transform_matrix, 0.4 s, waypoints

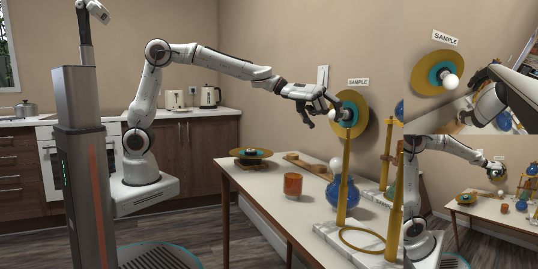R 547 -549 227, 34 -33 -88, 7 -93 37, 75, tips 21 19 176, 34 115 178, 9 114 177, -14 57 94, -30 55 84. Base. Camera -427 -929 366, 66 73 -19, 74 -68 -3
matrix: 0.938 0.066 0.341 0.547 0.185 -0.925 -0.330 -0.549 0.294 0.373 -0.880 0.227; gripper: 0.075; thumb: 0.021 0.019 0.176; index: 0.034 0.115 0.178; middle: 0.009 0.114 0.177; ring: -0.014 0.057 0.094; little: -0.030 0.055 0.084
base: 0.000 0.000 0.000

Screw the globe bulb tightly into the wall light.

matrix: 0.942 0.315 0.114 0.547 0.328 -0.938 -0.116 -0.606 0.071 0.147 -0.987 0.162; thumb: 0.021 0.018 0.176; ring: -0.014 0.057 0.093
